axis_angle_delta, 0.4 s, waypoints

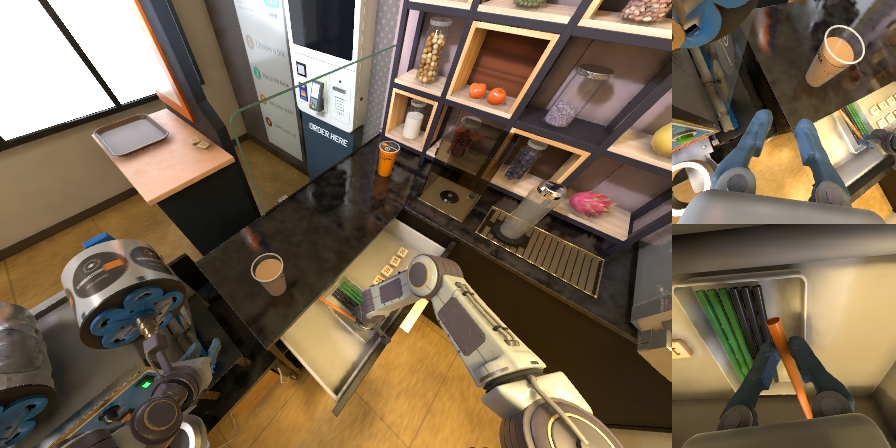R 357 -253 92, 12 0 -99, -38 92 -5, 10. L 459 123 414, 64 -30 -71, -43 -90 0, 24. Base. Camera 221 -44 957, 50 -36 -79, -59 -81 0

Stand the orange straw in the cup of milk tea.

right position: 2.0 1.3 4.9; rotation: -0.55 -0.17 0.81 29.4; gripper: 0.6
left position: 0.0 0.0 0.0
base: 0.0 0.0 0.0
